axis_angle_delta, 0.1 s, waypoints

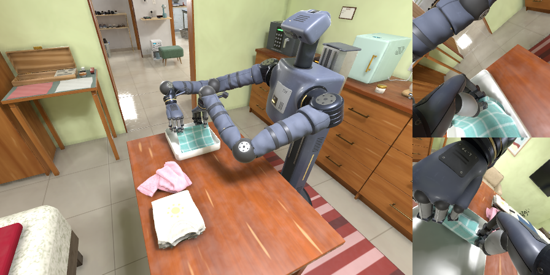R 589 -90 94, -3 15 -99, -19 97 15, 0, tips 16 38 125, 21 51 126, 5 49 125, -13 47 122, -28 49 109. L 459 -115 93, -3 15 -99, -19 97 16, 0, tips 15 -38 125, 22 -52 126, 3 -50 126, -13 -48 121, -28 -49 109. Base. Camera 635 767 679, -17 -78 -60, -98 21 0

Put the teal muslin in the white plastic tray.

right position: 0.3 -1.6 -2.1; rotation: 0.97 0.23 -0.03 0.9; thumb: 0.4 3.8 -2.0; index: -0.3 -2.3 -1.1; middle: 0.0 -1.0 -0.5; ring: 0.0 0.0 0.0; little: 0.0 0.0 0.0
left position: 0.3 -1.7 -2.0; rotation: 0.98 -0.20 0.05 0.4; thumb: 0.6 -3.8 -2.0; index: -0.4 2.2 -1.0; middle: 0.2 1.1 -0.6; ring: 0.0 0.1 0.0; little: 0.0 -0.1 0.0
base: 0.0 0.0 0.0
